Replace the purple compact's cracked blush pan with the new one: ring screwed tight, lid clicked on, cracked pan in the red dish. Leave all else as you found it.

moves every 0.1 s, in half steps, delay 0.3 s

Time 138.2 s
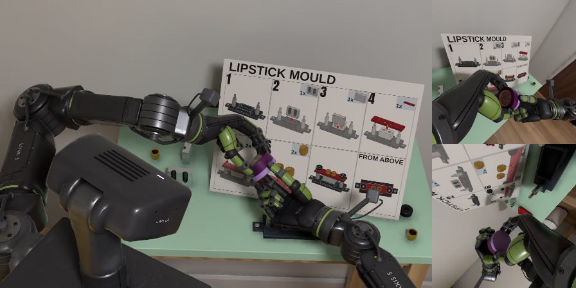C545 R527740471430443542465580549049t515515624i524579625m505579625r490540562l479539556e591746365 L522735474566566463460490409050t515487624i524422625m506421625r490457556l478459551e416730500

Rt505545485r499501498l500501498 Lt500477496i498511498m501511497
Lt500492499i499504499m500504499
Lt500501500i500499500m500499500
Rt505545484r500501498l500501499 Lt500503500i500497500m500497500
Lt500505500i500495500m500495500
Lt500506500i500492500m500492500r500501502l500500503
Rr500502499l500501499 Lt500504500i500495500m501495500r500502506l500501503
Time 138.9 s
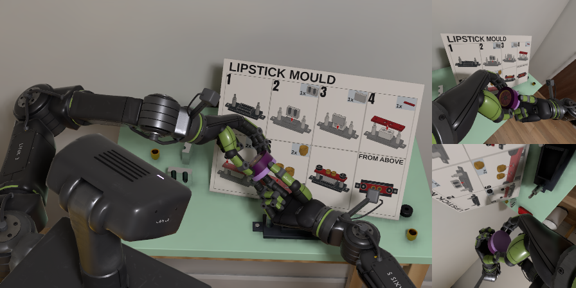C545 R527740471430443542465580549049t515514624i524579625m505579625r490541558l479540552e591746365 L522735474566566463460490409053t515488624i523421625m506420625r490457556l478459551e416730500

Lt500501500m501498500r500500505l501502506
L498500499498500499500t500499500r500500502l500501504
L498502499495500493500m500501500r500500502l500500503
L498502499494500486500t500499500r500500502l500500502
L496500498495500488500r500500502
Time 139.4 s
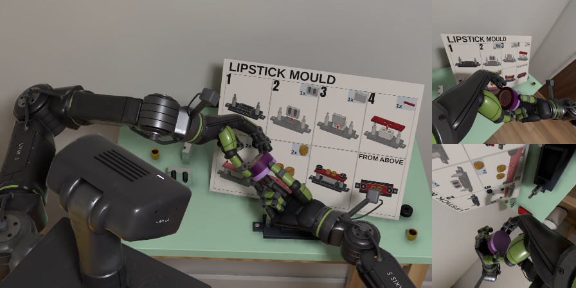C545 R527740471430443542465580549049t515514624i524579625m505579625r490543556l478542551e591746365 L522735474566566463460490409066t515494624i523414625m506413625r490459561l478460555e416730500

Lr500500502
Ll501500501
Lt500493500i500507500m500506500r500501502l501501501
L498500499t500487500i500513500m500512500
Lt500488500i500512500m500512500
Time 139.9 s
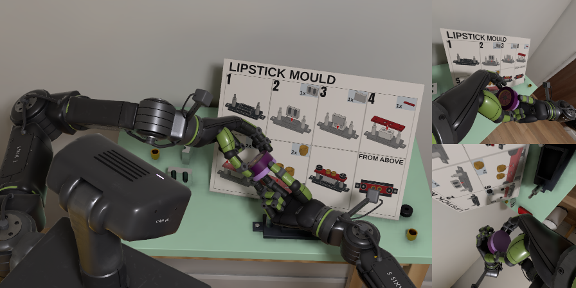C545 R527740471430443542465580549049t515514624i524579625m505579625r490543556l478542551e591746365 L522736474570559461459489410065t515493624i523414625m506414625r490459564l478460558e414734500

Lt500499500i500499500m500501500
Lt501482498i499506500m500506498r500500499l500499499
Lt502465492i499514498m499514495r500500497l500500498
Lt504454485i498522495m499521492l501500497
Lm499521493r500500497l501499497
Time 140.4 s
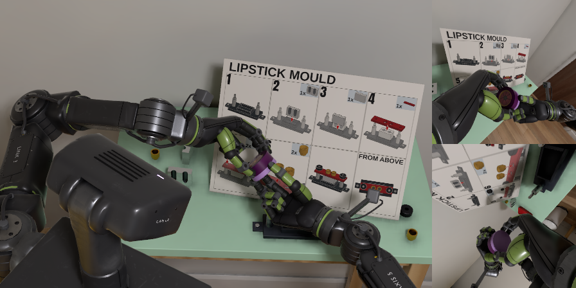C545 R527740471430443542465580549049t515514624i524579625m505579625r490543556l478542551e591746365 L522736474570559461459489410053t515489625i524421625m506420626r490460566l479461559e414734500

Rt503545485m501476492 Lt504454484i498524494m500524492r500500497l501499497
Lm500523493
Lt503454484r500500497l500500498
hold
L493496501r500499497l500500498
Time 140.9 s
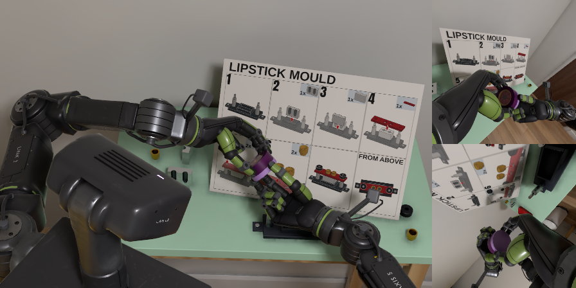C545 R527740471430443542465580549049t516514624i524579625m505579625r490543556l478542551e591746365 L522736474570559461459489410050t516486625i524421625m505421625r490460561l479460555e414734500

L489492504
L488490505
L487488507r500499499l500499499
L487488507
L487486507
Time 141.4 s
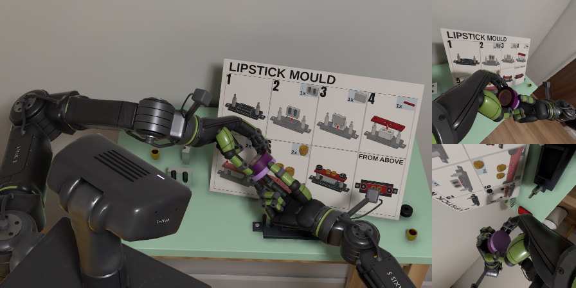C545 R527740471430443542464580549049t515514624i524579625m506579625r490543556l478542551e591746365 L522735474570559460459489410050t515486625i525422625m506421625r490459558l479460553e413734500

L487486509r499499499l500499499
L485486508
L489492504
L493492501
L493492501
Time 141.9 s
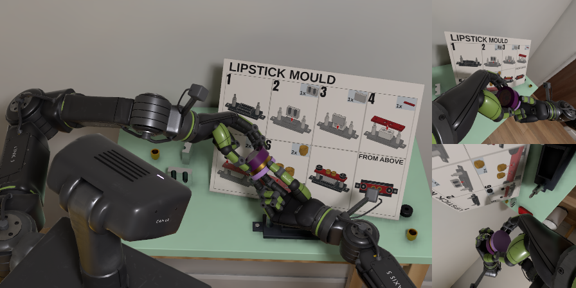C545 R527740471430443542465580549050t515514624i524579625m506579625r490543556l478542551e591746365 L520734475570559461459489410050t515486625i525422625m506421625r490458557l478459551e411733500

L493494501
hold
L496496500t506454484
hold
hold
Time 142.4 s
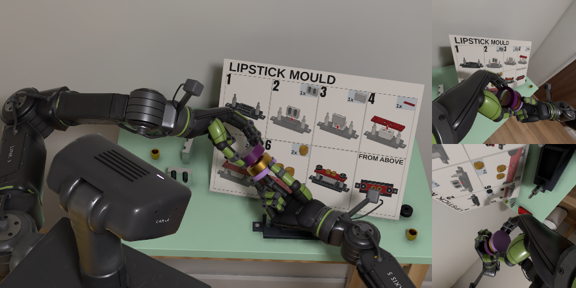C545 R527740471430443542465580549050t515514624i524579625m506579625r490543556l478542551e591746365 L518732476570559461459489410050t514486625i525422625m506421625r490457556l478458551e409733499

L479490512502498505500
L453486526504496515500t504459487i497521495m500520494
L428500545505494525500t503464489i497519496m501518495
L411520556508490533500t502467491i497517497m501516496
L406540563508488538500t502469492i497516497m500515496
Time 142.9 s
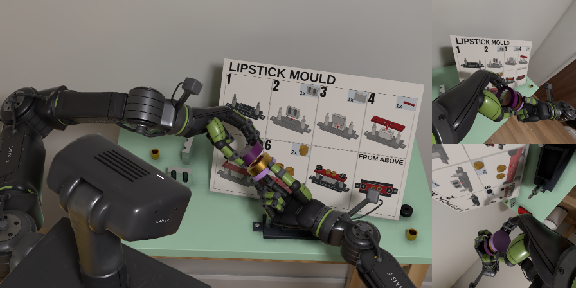C545 R527740471430443542464580549050t515514624i524579625m506579625r490543556l478542551e591746365 L516731477569561461459489409050t516486625i525422625m506421625r490457556l478458551e408732499

L407550565510488538500t502470494i498515498m500514497
L411558563511488537500t502472494
L414564560511488537500i498514498m500513497
L417570559512488535500t502473495
L417574559513486536500
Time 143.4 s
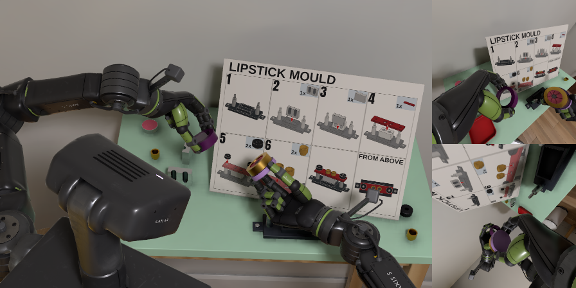C545 R527740471430443542465580549050t515514624i524579625m506579625r490543556l478542551e591746365 L493739493551581472472485405051t516486624i523421625m506421625r490457556l478458551e393729496

L420578556514486534500t501474495
L427580553514486534500i499513498
L431586548515486532500
L441588542516486530500e487518494
L460580527513490524500
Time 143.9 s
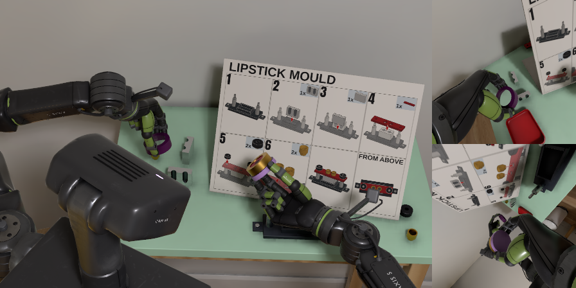C545 R527740471430443542465580549050t515514624i524579625m506579625r490543556l478542551e591746365 L470760510525596486489489401051t516487624i523421625m506421625r490457556l478458551e381733492

L480562513510492516500
L494542504
L498526499
L499514497502500501500
L499506497t501481497i499510498m500509498
